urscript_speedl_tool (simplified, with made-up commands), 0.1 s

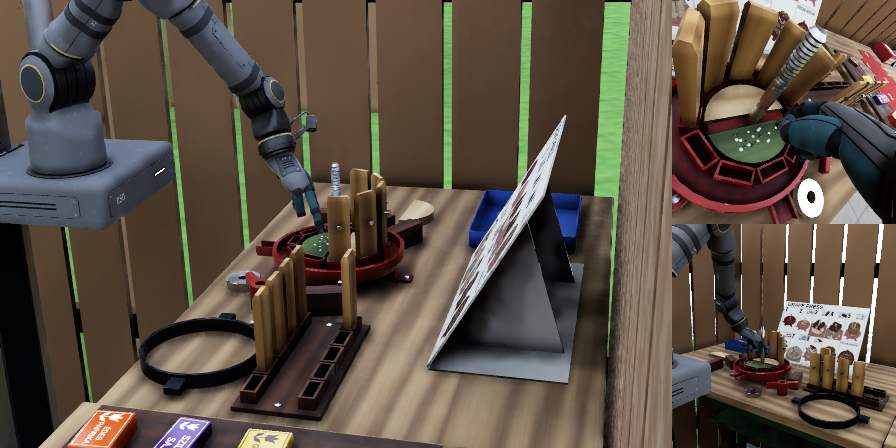R -77 570 1579, 10 98 17, 31 13 -94, 0, tips 29 67 80, 24 96 100, 5 33 59. Base. Camera 670, -1 35 94, 100 4 0

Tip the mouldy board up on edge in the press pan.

speedl(in_tool([0.003, 0.006, 0.005, 0.00, 0.00, 0.00]), a=5)
rq_move(254)
set_thumb([0.000, 0.000, 0.000])
set_index([0.000, 0.000, 0.000])
set_middle([-0.001, 0.002, -0.018])
set_base([0.000, 0.000, 0.00])
